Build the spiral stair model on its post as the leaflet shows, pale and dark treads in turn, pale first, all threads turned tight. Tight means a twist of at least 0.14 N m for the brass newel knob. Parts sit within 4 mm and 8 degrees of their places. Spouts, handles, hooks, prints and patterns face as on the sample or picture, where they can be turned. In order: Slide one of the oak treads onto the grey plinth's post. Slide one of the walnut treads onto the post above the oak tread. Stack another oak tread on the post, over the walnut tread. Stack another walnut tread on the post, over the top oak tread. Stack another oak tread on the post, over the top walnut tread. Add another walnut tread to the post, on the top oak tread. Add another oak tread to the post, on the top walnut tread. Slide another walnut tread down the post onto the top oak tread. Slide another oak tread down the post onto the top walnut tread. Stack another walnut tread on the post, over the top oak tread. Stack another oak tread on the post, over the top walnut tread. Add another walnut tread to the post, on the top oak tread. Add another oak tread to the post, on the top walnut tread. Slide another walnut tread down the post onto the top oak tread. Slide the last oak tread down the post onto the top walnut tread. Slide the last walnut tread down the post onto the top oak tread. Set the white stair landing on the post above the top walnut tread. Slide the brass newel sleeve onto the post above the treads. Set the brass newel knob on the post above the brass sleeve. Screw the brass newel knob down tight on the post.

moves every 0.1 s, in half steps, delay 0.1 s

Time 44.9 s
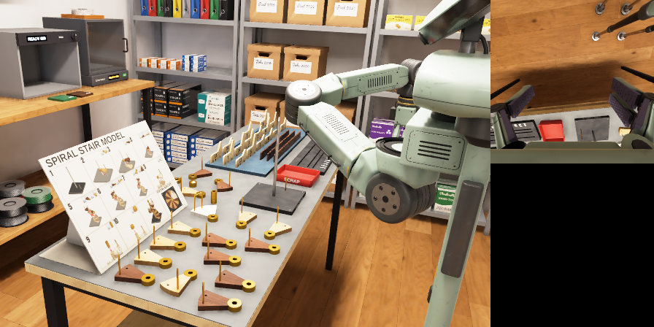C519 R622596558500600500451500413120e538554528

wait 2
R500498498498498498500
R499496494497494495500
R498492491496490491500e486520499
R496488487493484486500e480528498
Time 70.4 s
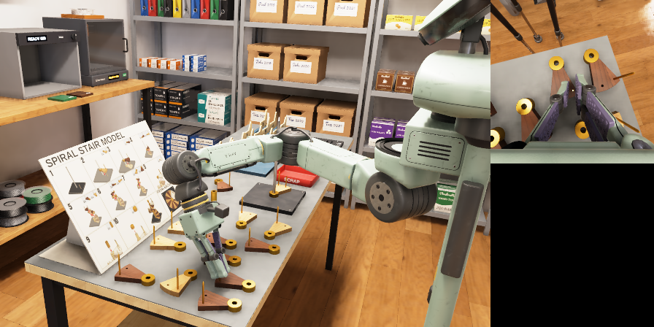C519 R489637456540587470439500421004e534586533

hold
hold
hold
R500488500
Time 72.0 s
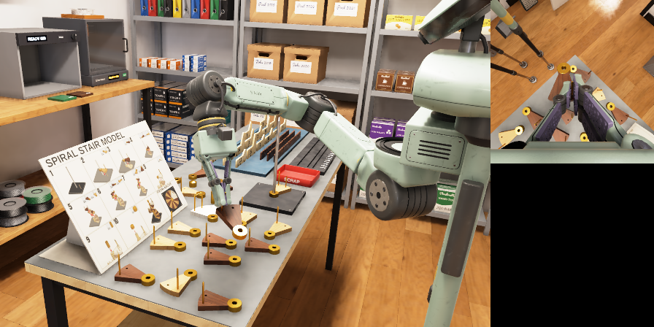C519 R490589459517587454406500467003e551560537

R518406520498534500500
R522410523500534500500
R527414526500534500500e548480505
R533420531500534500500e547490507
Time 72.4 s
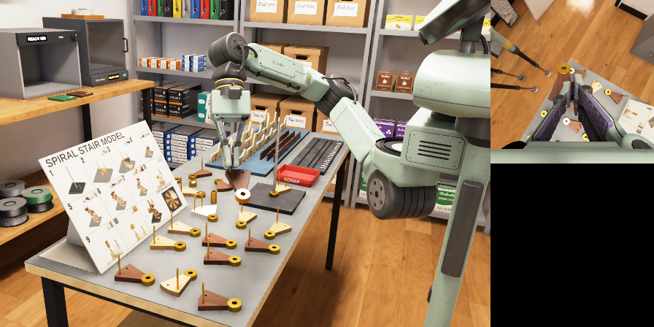C519 R495569464503587451400499492003e564551538

R534434533498530498500e556484505
R535448529498526498500
R534464525500520500500
R524480521500514500500
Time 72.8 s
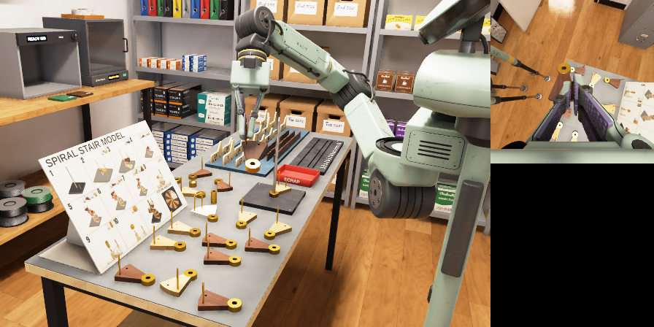C519 R502558470494587451401500511003e573548538

R514490513500508498500
R505496505
R502500500500502500500
R500500500
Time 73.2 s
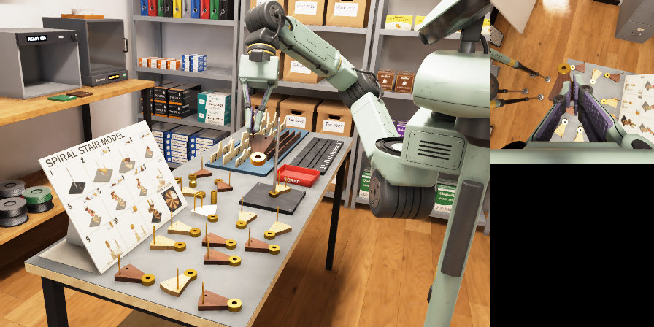C519 R504556472492587451401500516003e579547538

hold
hold
B501498500
B502494500
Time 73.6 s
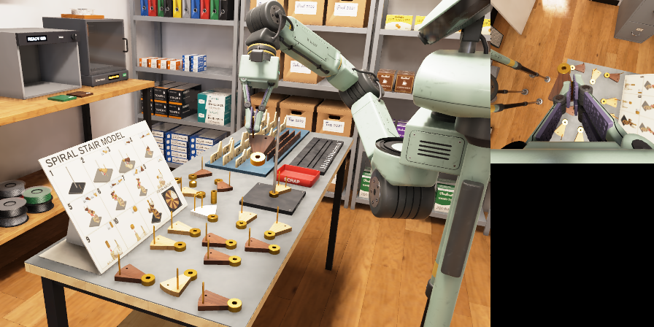C519 R504556472491587451401500517003e579547538

B504490500
B505486500
B507482500
B508478501
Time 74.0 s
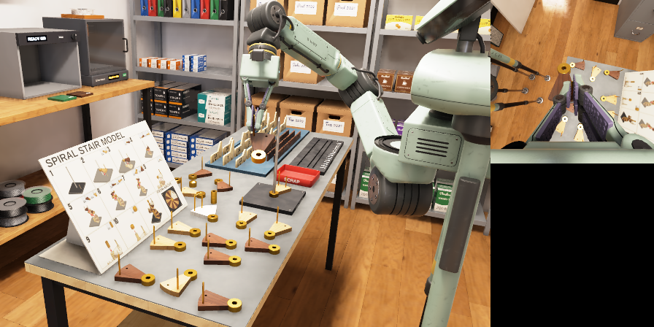C519 R505556478491587451401500517003e580547545

B509475501
B510472500
B512468500
B513466500
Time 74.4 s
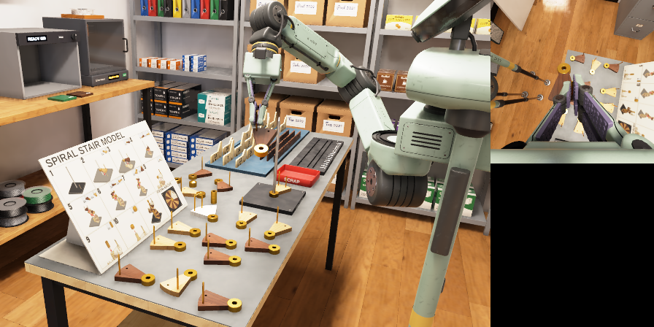C519 R507556491492587451401500517003e582547557

B514464501
B514462501
B515459501
B516457500
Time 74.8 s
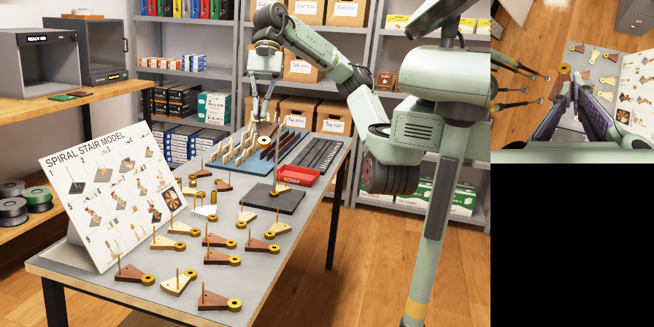C519 R510556508492587451401500516003e585547575

B516456500
B516456500
B516456501
R500500500 B516456501
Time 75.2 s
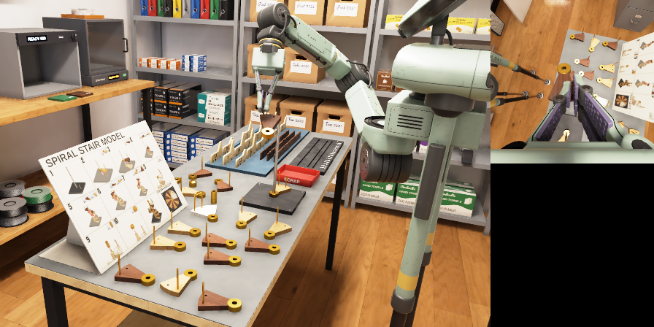C519 R513556528492587451401500516003e588547595

B516456501
B516457500
B516458500
B515460501
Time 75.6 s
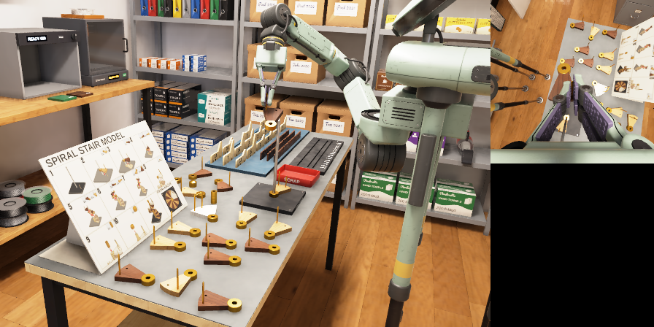C519 R516556548492587451401500516003e591547615

B514463501
B514464501
B513466500
B511469500
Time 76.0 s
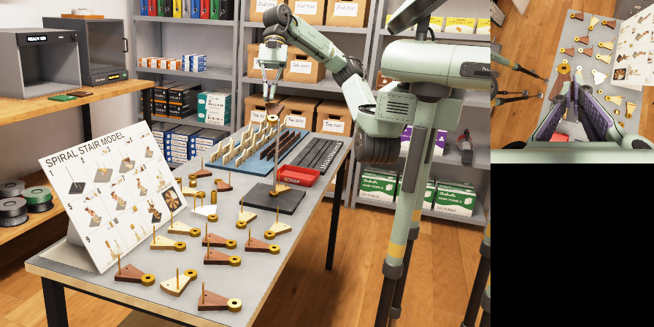C519 R518556565492587451401500516003e593547631

B510472500
B509476500
B508480500
B506484501
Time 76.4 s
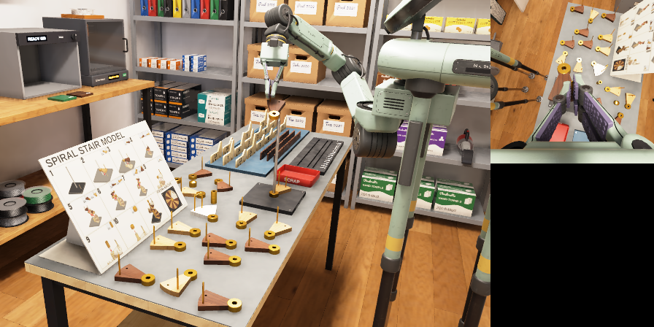C519 R520556575492587451401500516003e594547640

B504488501
B503491500
hold
hold
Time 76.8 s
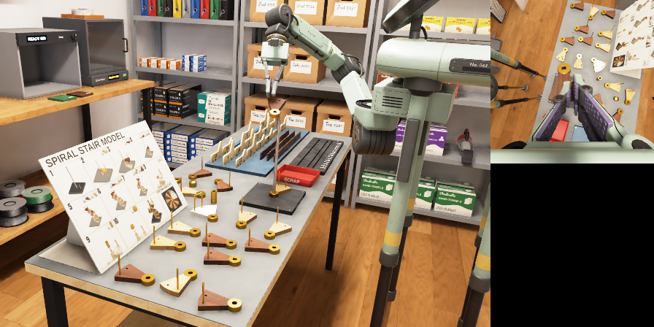C519 R521556580492587451401500516003e595547647

hold
hold
hold
R509496508500504500500
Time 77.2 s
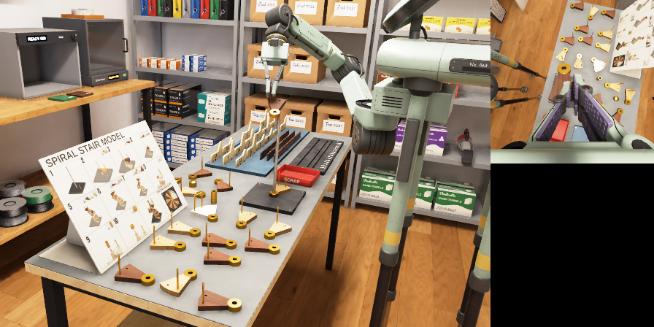C519 R521556580492587451401500516003e595547647

R519494516500510500500
R534498533500518500500
R546506546498524500500
R544516544498526500500
